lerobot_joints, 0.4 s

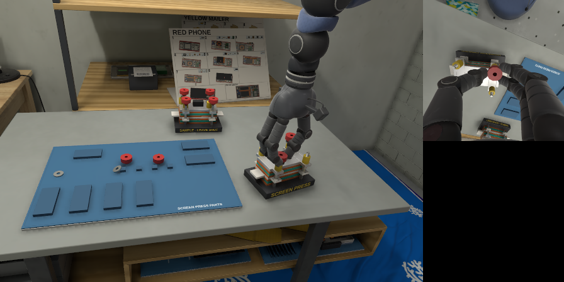R joints 120 47 -122 136 -70 7 93, 543 -234 123, 0 0 -100, 14 99 0, 21, tips 0 -22 176, 15 21 178, -15 21 178. Torso joints 633. Base. Camera 170 296 522, 66 -54 -52, -60 -80 7
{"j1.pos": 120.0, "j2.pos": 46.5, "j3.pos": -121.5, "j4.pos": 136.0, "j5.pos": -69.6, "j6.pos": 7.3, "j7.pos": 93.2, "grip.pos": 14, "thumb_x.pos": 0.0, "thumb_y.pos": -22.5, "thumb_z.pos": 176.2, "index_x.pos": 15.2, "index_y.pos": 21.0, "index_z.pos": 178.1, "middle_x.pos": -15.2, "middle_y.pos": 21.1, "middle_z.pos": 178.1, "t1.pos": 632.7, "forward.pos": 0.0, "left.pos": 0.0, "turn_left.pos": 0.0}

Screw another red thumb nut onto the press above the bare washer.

{"j1.pos": 119.3, "j2.pos": 46.8, "j3.pos": -120.7, "j4.pos": 136.2, "j5.pos": -70.3, "j6.pos": 7.2, "j7.pos": 138.4, "grip.pos": 4, "thumb_x.pos": 0.0, "thumb_y.pos": -12.0, "thumb_z.pos": 172.7, "index_x.pos": 15.2, "index_y.pos": 12.0, "index_z.pos": 175.4, "middle_x.pos": -15.2, "middle_y.pos": 11.9, "middle_z.pos": 175.3, "t1.pos": 632.7, "forward.pos": 0.0, "left.pos": 0.0, "turn_left.pos": 0.0}
